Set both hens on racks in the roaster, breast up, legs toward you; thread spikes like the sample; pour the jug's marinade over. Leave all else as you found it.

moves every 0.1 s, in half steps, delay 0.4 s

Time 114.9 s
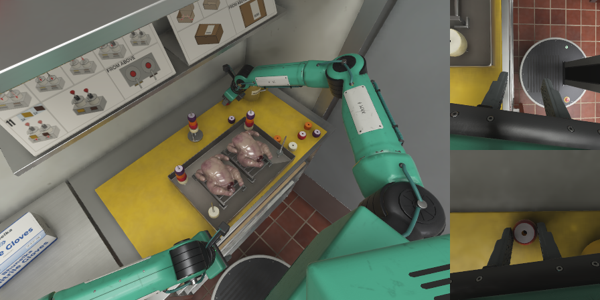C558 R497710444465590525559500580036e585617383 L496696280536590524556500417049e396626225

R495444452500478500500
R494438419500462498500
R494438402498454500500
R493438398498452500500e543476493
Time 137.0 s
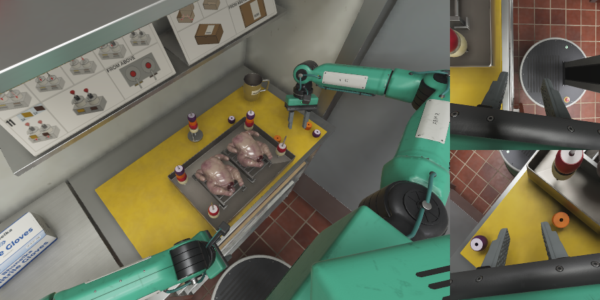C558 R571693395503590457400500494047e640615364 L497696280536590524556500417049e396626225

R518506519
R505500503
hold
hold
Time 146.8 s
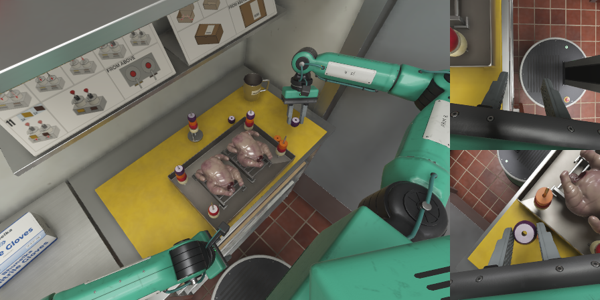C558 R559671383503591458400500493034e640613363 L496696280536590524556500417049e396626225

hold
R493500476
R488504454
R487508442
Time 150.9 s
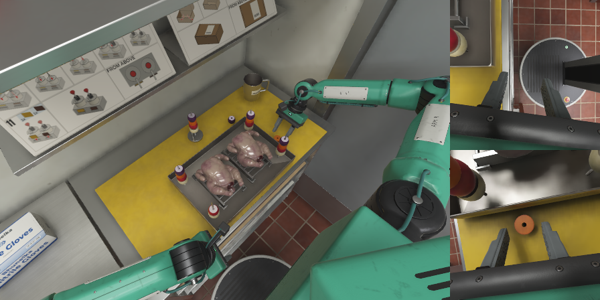C558 R553706391470591470431500572048e642617362 L496696280536590524556500417049e396626225

hold
R500498498502500500479
hold
R501498496500500500500
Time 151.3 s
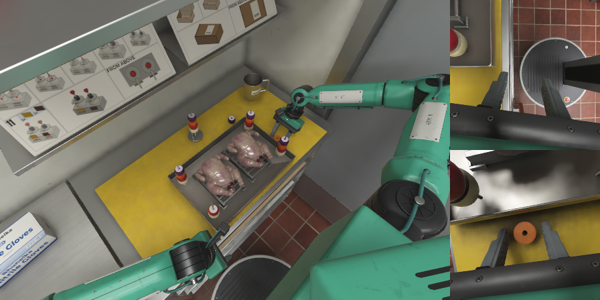C558 R552710390470591470431500572048e640617364 L496696280536590524556500417049e396626225

hold
hold
R498498498500500500495
hold
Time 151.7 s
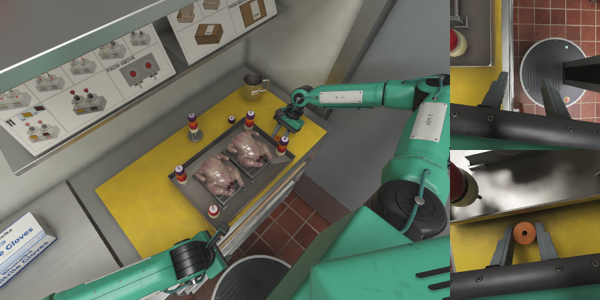C558 R552711390470591471431500572031e640617363 L496696280536590524556500417049e396626225

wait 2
R499478496
R497452495
R488424489500498500500
R478404481500494500500
R463400473500490500500
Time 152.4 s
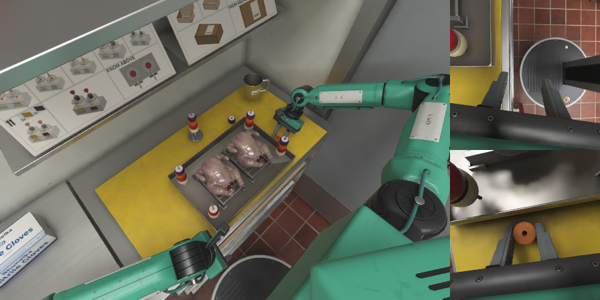C558 R552710390470591471431500572031e640617364 L496696280536590524556500417049e396626225

R452404467500488500500
R440414458498484500500
R432426448498482500500
R425442440500480500500e447484535 Le500502500
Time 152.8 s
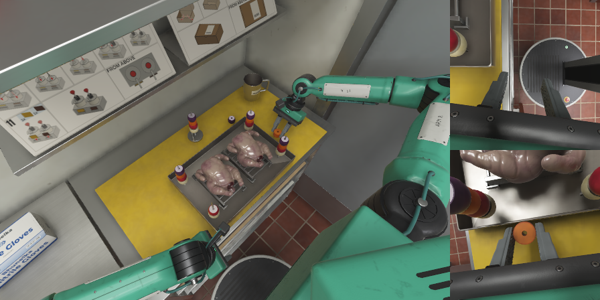C558 R548694387470591470429500570031e643616361 L497696280536590524556500417049e396626225

R422454435500480500500
R422464429500478500500
R421476423500476502500
R425484417500476502500
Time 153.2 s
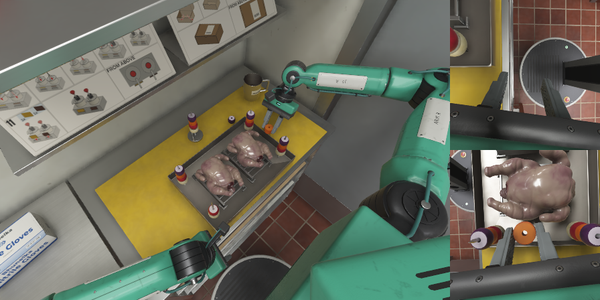C558 R535677378475591467421500561031e638614365 L496696280536590524556500417049e396626225

R429488414500478500500e417486532
R435488409500476500500e411484529
R437488406500476500500e406486526
R443488401500476500500e405490521
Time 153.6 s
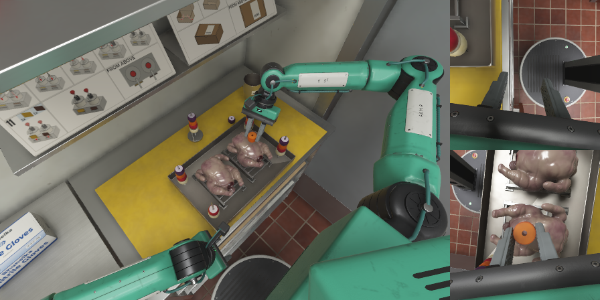C558 R518671363480591463412500547031e624611373 L496696280536590524556500417049e396626225

R449490400500478502500e407490514
R451490399500478502500
R456490404500478500500
R465488420500482500500
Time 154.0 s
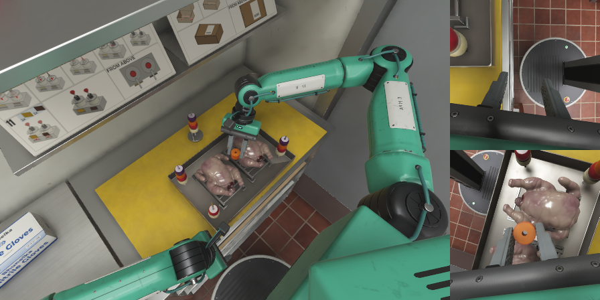C558 R504668344488591460405501531031e605608380 L496695280536590524556500417049e396626225

R478494444498488500500
R490496471
R500498492500498502500
hold
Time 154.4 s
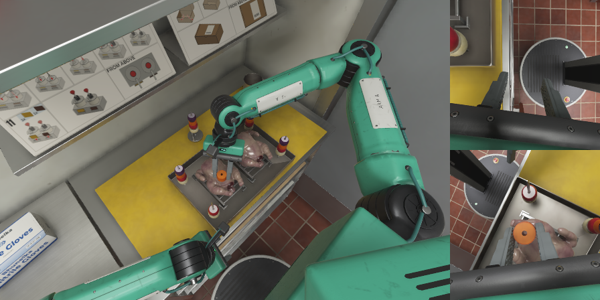C558 R494667324495591459401500514031e585606382 L496696280536590524556500417049e396627225

hold
hold
hold
R494502480
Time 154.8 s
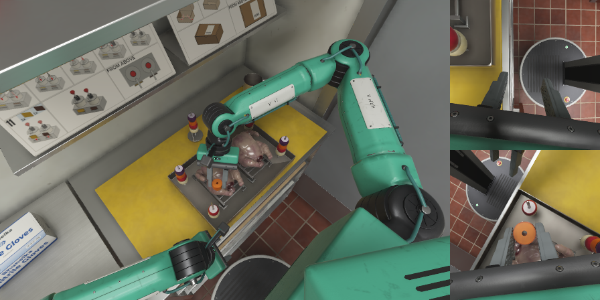C558 R492666319496591458401500510031e578606382 L496696280536590524556500417049e396627225

R487504460
R482508445
R482510443
R490518461
